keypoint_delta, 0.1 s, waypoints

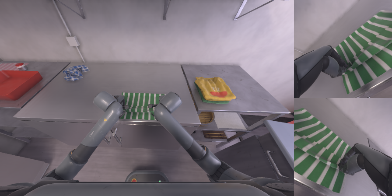R 93 520 369, 0 100 -1, 5 1 100, 0, tips 16 39 124, 23 47 123, 6 51 125, -13 48 121. L -162 522 375, -1 100 0, -5 0 -100, 0, tips 14 -42 122, 24 -51 125, 6 -55 124, -13 -48 121. Base. Head 0 49. Camera 554, 0 75 66, 100 0 0

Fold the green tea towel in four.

R500504498500499501500499501t506536481i499483491m500487494r500500500 L500503499500501499500501499t507471485i498522489m500508496r500500500 B500500500 E499500
